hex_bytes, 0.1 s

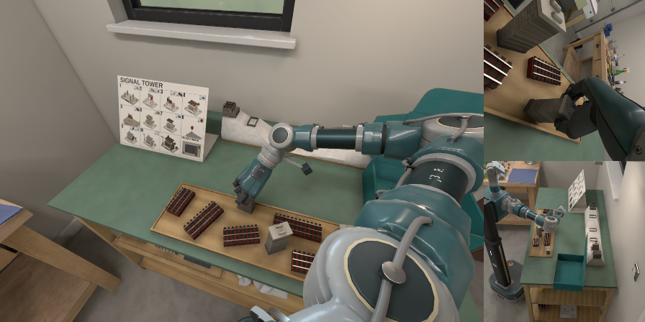R 8 522 350, -36 91 19, -47 0 -88, 21, tips 15 27 124, 23 63 125, 6 64 125, -10 40 62, -21 40 55. Base. Head -42 46. Camera 608, 0 72 69, 100 0 0

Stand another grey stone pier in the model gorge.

7CA7FF78D800800800EED8008008008008008008008008008018007EA7FB7FE7EB800800800800800
